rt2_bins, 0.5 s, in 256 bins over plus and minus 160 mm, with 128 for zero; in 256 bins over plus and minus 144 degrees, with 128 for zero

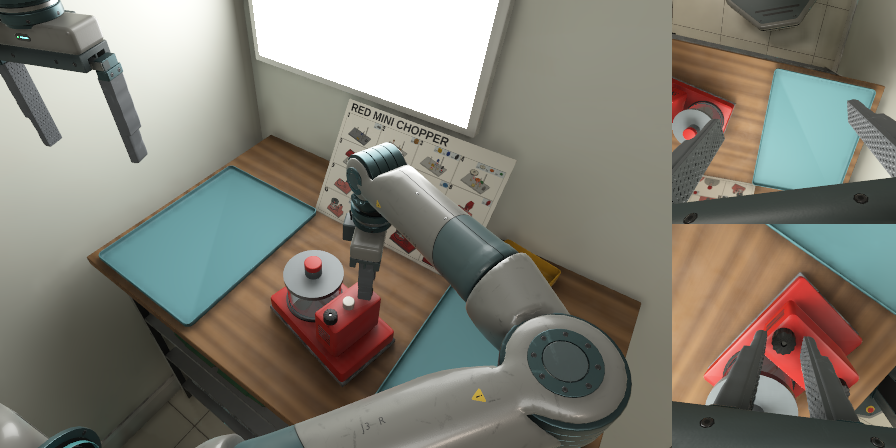R 532 -378 160, 0 0 -100, -100 -6 0, 35. L 435 -1 461, 0 0 -100, 0 100 0, 128. Camera 48 -456 803, 68 19 -71, 27 -96 0

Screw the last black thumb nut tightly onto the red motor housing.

0 99 128 187 128 128 128 90 128 128 128 128 128 128 0
